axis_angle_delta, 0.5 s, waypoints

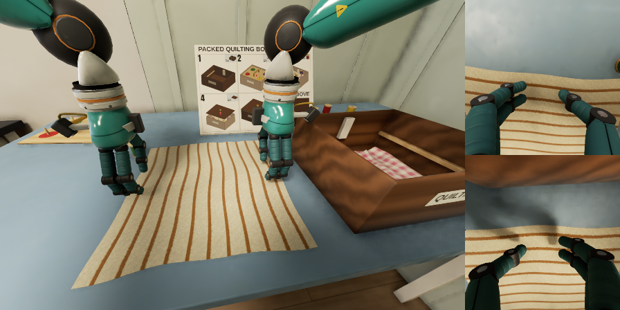R 466 -138 33, -1 0 -100, -100 -1 1, 50, tips 0 -34 145, 12 33 147, -12 33 147. L 465 148 34, -1 1 -100, 100 1 -1, 50, tips 0 34 145, 12 -33 146, -12 -33 147. Base. Head -9 34. Camera 196 -13 255, 82 -12 -57, -15 -99 0

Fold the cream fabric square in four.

right position: 0.0 -0.1 -1.8; rotation: 0.26 -0.76 -0.60 0.6; gripper: 5.0; thumb: 0.0 0.0 0.0; index: 0.0 0.1 0.0; middle: 0.0 0.0 0.0
left position: -0.1 0.1 -1.9; rotation: -0.33 -0.53 -0.78 0.5; gripper: 5.1; thumb: 0.0 0.0 0.0; index: 0.0 0.0 0.0; middle: 0.0 0.0 0.0
base: 0.0 0.0 0.0
head: 0.1 -0.1
